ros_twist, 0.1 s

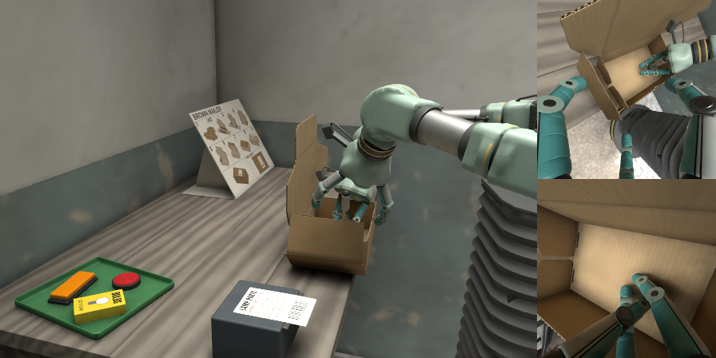R 547 -13 850, 27 43 -86, -35 -79 -50, 29, tips 0 34 130, 12 12 155, -14 7 156. L 527 178 1007, 22 -59 -78, -9 -80 59, 121, tips 0 67 147, 60 -35 147, -60 -35 147. Base. Camera 534 1005 1286, 18 -94 -29, -98 -19 0

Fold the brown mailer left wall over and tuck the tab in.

right_twist: {linear: {x: -0.001, y: 0.004, z: 0.001}, angular: {x: 0.00, y: 0.00, z: 0.00}}
right_gripper: {position: 0.050}
right_thumb: {thumb_x: 0.000, thumb_y: 0.000, thumb_z: 0.000}
right_index: {index_x: 0.000, index_y: 0.000, index_z: 0.000}
right_middle: {middle_x: 0.009, middle_y: -0.005, middle_z: -0.004}
left_twist: {linear: {x: 0.038, y: 0.063, z: -0.055}, angular: {x: -0.24, y: -0.05, z: 0.08}}
left_gripper: {position: 0.107}
left_thumb: {thumb_x: 0.000, thumb_y: -0.010, thumb_z: 0.002}
left_index: {index_x: -0.035, index_y: 0.023, index_z: 0.003}
left_middle: {middle_x: 0.035, middle_y: 0.018, middle_z: 0.003}
cmd_vel: {linear: {x: 0.000, y: 0.000}, angular: {z: 0.00}}
